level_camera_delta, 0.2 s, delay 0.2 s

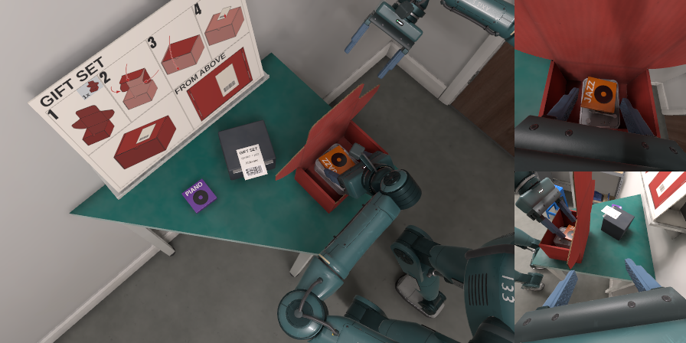R 241 853 564, -56 67 -50, -81 -31 49, 87. L 193 955 348, -35 77 53, 84 0 55, 75. Base. Camera 1045, -1 94 33, 100 1 0

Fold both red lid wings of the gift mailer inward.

R500500500500500500477 L469434471505487466500
